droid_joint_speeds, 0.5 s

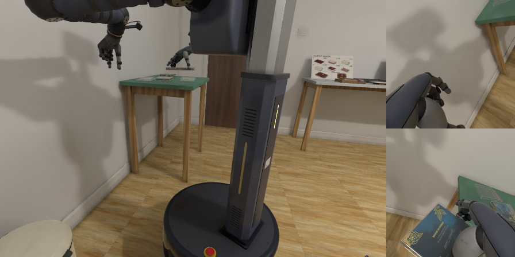R joints 46 68 -52 120 63 -55 42, 500 -233 898, -3 25 -97, 98 21 3, 96, tips 18 -19 120, 24 129 111, 4 108 125, -12 104 123, -37 121 88. L joints 70 51 -75 121 45 -81 68, 522 178 909, 0 0 -100, -100 0 0, 44, tips 15 -6 125, 15 -87 125, 6 -44 74, -10 -40 66, -21 -39 60. Torso joints 650. Base. Camera -361 665 956, 60 -73 -34, -76 -64 4

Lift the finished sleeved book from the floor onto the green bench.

[0.00, 0.00, 0.00, 0.00, 0.00, 0.00, 0.00, 0.00, 0.000, 0.000, 0.000, 0.000, 0.000, 0.000, 0.000, 0.000, 0.000, 0.000, 0.000, 0.000, 0.000, 0.000, 0.000, 0.00, 0.00, 0.00, 0.00, 0.00, 0.00, 0.00, 0.54, 0.000, 0.000, 0.000, 0.000, 0.000, 0.000, 0.000, 0.000, 0.000, 0.000, 0.000, 0.000, 0.000, 0.000, 0.000, 0.000, 0.000, 0.000, -0.635]
